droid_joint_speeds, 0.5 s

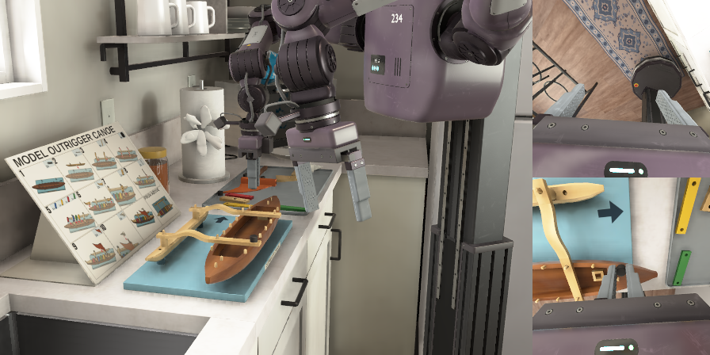R joints 97 64 -117 127 -72 -10 5, 347 -247 115, 0 0 -100, -56 -83 0, 14. L joints 132 50 -142 105 -80 23 144, 426 348 233, -18 12 -98, 19 -97 -16, 110. Torso joints 890. Base. Camera 803 1086 487, -33 -91 -25, -94 34 0

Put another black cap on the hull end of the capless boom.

[-0.04, -0.74, 0.16, -0.02, -0.03, 0.08, 0.74, 1.00, -0.02, 0.01, 0.02, 0.00, -0.01, -0.02, 0.00, 0.00, 0.003, 0.000, 0.000, 0.000]
